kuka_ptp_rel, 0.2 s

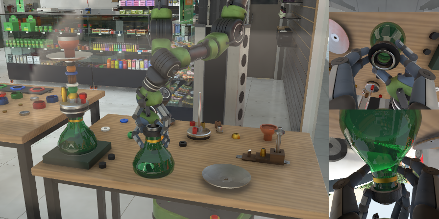R joints -33 14 38 -115 -30 21, 582 84 801, 59 65 -47, -74 67 0, 62, tips 0 -39 145, 12 46 146, -12 34 146. L joints -10 20 64 33 -72 106, 586 88 856, -2 10 -99, 23 -97 -11, 62, tips 0 41 145, 12 -39 147, -12 -38 146. Torso joints 757. Base. Camera 1451 727 1277, -79 -54 -31, -56 83 0

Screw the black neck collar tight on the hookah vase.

R: GRIP(46.9)
L: PTP_REL {A1 0.09, A2 3.57, A3 -5.54, A4 -0.40, A5 -10.47, A6 -19.29}
L: GRIP(44.9)
L: SET_thumb({thumb_x 0.0, thumb_y -14.8, thumb_z -5.1})
L: SET_index({index_x 0.0, index_y 11.4, index_z -2.0})
L: SET_middle({middle_x 0.0, middle_y 11.6, middle_z -2.1})
